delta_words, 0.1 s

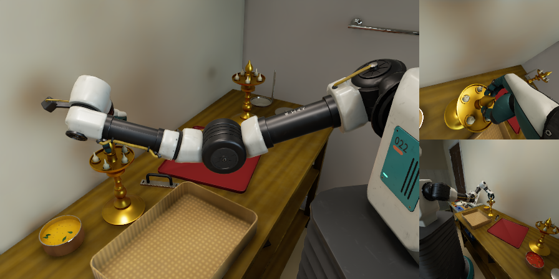R -285 477 727, -1 100 0, -7 0 100, 23, tips 15 27 124, 24 65 125, 5 65 124, -11 42 56, -22 42 51. Base. Camera 728, -1 54 84, 100 2 0

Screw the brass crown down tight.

R right 1 away 1 ccw 12 open 6t500497500i500504500m500504500r500500500l501499500 B500500500
